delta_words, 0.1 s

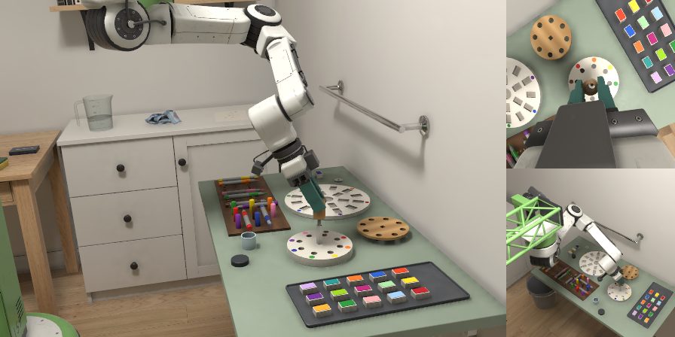R 125 451 1086, 46 88 -8, -16 0 -99, 27. Base. Camera 1334, -2 32 95, 100 5 0

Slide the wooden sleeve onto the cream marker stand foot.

R left 1 down 3 away 1 tipaway 0 close 27 B500500500
